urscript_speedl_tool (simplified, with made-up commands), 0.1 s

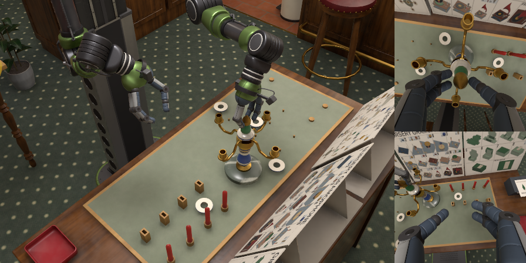R -141 753 801, 41 82 -40, -70 1 -72, 42, tips 0 -30 145, 12 29 147, -12 29 147. L 116 850 865, 1 100 1, -65 1 -76, 30, tips 0 24 146, 12 -23 147, -12 -22 146. Base. Camera 1112, -3 72 69, 100 4 0

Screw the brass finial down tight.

right: speedl(in_tool([0.000, 0.000, 0.000, 0.00, 0.00, 0.00]), a=5)
right: rq_move(171)
right: set_thumb([0.000, 0.000, 0.000])
right: set_index([0.000, 0.000, 0.000])
right: set_middle([0.000, 0.000, 0.000])
left: speedl(in_tool([0.009, -0.005, 0.000, 0.03, 0.02, -2.10]), a=5)
left: rq_move(209)
left: set_thumb([0.000, -0.059, -0.001])
left: set_index([0.000, 0.049, 0.000])
left: set_middle([0.000, 0.034, 0.011])
set_base([0.000, 0.000, 0.00])
